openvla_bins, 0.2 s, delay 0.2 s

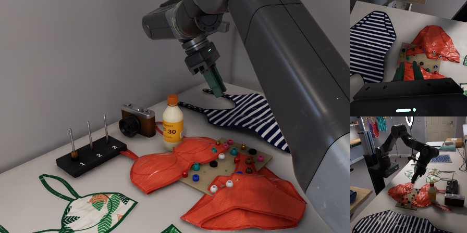R 117 -69 867, 47 86 22, -38 42 -83, 22. Base. Camera 526, -1 -90 -45

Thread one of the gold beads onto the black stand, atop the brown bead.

147 153 144 128 151 139 50 128 128 128
